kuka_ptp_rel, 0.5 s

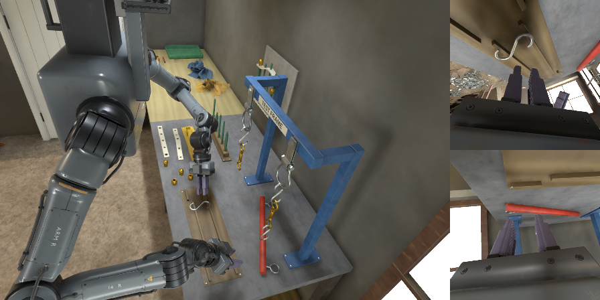R joints -32 41 3 124 -30 -30 42, 391 -279 102, 65 30 -70, -41 91 0, 36. L joints 31 43 -68 121 -53 -29 14, 297 17 96, 5 -58 -82, 84 -41 35, 16. Torso joints 504. Base. Camera 238 -751 941, 13 77 -63, 99 -9 9

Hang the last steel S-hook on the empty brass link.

R: PTP_REL {A1 0.00, A2 -0.05, A3 -0.06, A4 0.01, A5 0.05, A6 -0.03, A7 -0.05}
L: PTP_REL {A1 1.68, A2 -4.25, A3 -5.04, A4 -2.93, A5 -3.55, A6 -9.27, A7 -6.00}
